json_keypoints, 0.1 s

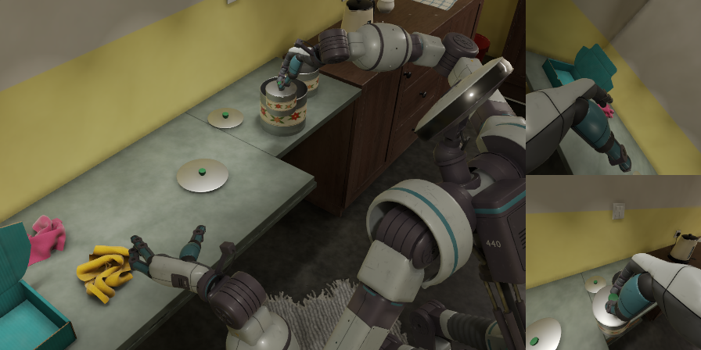R 809 -6 285, 27 41 -87, 85 -52 2, 5, tips 23 41 153, 23 77 155, 9 56 78. L 412 648 314, 88 -43 -20, -43 -90 6, 119, tips 21 13 152, 30 -130 154, 6 -130 154. Base. Camera -382 1009 1205, 60 -47 -64, -62 -79 0
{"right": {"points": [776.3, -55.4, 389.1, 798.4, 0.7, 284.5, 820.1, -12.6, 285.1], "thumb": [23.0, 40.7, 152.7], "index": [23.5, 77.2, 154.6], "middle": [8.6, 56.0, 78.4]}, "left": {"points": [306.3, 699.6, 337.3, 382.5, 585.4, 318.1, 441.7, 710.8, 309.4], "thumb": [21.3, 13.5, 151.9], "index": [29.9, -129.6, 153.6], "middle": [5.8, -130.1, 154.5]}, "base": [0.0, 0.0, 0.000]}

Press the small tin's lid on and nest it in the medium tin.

{"right": {"points": [807.5, -98.7, 401.7, 836.5, -45.5, 297.6, 852.8, -57.1, 298.2], "thumb": [26.9, 61.7, 145.7], "index": [27.0, 55.8, 147.3]}, "left": {"points": [306.3, 699.6, 336.3, 382.5, 585.4, 317.1, 441.6, 710.8, 308.2]}, "base": [0.1, -0.1, 0.000]}
